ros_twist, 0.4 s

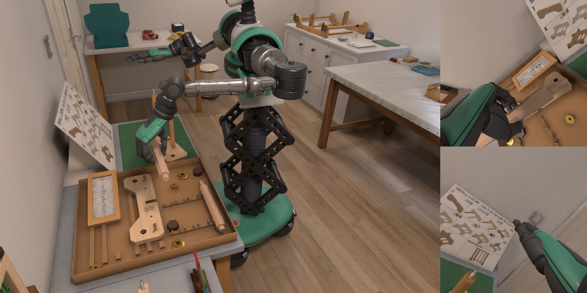R 459 7 295, 47 2 -88, 88 5 47, 29, tips 56 104 74, 27 143 97, 5 153 102, -18 145 98, -39 121 88. L 404 537 225, -17 -2 -99, -96 -21 17, 23, tips 15 -27 124, 21 -65 126, 4 -65 125, -13 -64 122, -27 -62 110. Base. Camera 298 1331 750, -9 -84 -54, -99 11 0

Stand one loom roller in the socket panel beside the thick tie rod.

right_twist: {linear: {x: 0.000, y: 0.000, z: 0.000}, angular: {x: 0.00, y: 0.00, z: 0.00}}
right_gripper: {position: 0.029}
right_thumb: {thumb_x: 0.000, thumb_y: 0.000, thumb_z: 0.000}
right_index: {index_x: 0.000, index_y: 0.000, index_z: 0.000}
right_middle: {middle_x: 0.000, middle_y: 0.000, middle_z: 0.000}
right_ring: {ring_x: 0.000, ring_y: 0.000, ring_z: 0.000}
right_little: {little_x: 0.000, little_y: 0.000, little_z: 0.000}
left_twist: {linear: {x: 0.000, y: 0.000, z: 0.000}, angular: {x: 0.00, y: 0.00, z: 0.00}}
left_gripper: {position: 0.008}
left_thumb: {thumb_x: 0.000, thumb_y: 0.000, thumb_z: 0.000}
left_index: {index_x: 0.001, index_y: -0.003, index_z: 0.002}
left_middle: {middle_x: 0.000, middle_y: 0.000, middle_z: 0.000}
left_ring: {ring_x: 0.000, ring_y: 0.000, ring_z: 0.000}
left_little: {little_x: 0.000, little_y: 0.000, little_z: 0.000}
cmd_vel: {linear: {x: 0.029, y: -0.014}, angular: {z: 0.000}}
